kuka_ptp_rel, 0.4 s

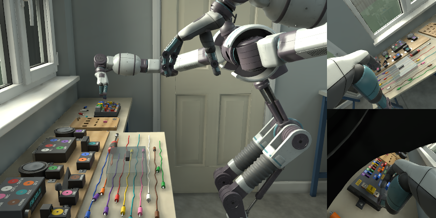R joints 95 46 -53 60 107 -94 -87, 810 -378 66, -1 7 -100, -14 99 7, 0, tips 24 47 131, 27 69 136, 9 56 78. L joints 102 131 -53 128 112 -63 3, 362 582 370, 0 0 -100, -100 0 0, 119, tips 22 14 152, 30 -130 154, 6 -130 154. Torso joints 388. Base. Camera 445 1503 487, 0 -97 -25, -100 0 0

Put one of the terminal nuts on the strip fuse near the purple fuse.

R: PTP_REL {A1 -0.24, A2 -0.27, A3 0.05, A4 -0.72, A5 -0.05, A6 -0.26, A7 -0.77}
R: SET_thumb({thumb_x 0.5, thumb_y -0.5, thumb_z 1.2})
R: SET_index({index_x 0.8, index_y -1.2, index_z -0.9})
L: PTP_REL {A1 0.01, A2 0.04, A3 0.05, A4 0.06, A5 0.01, A6 -0.01, A7 0.04}
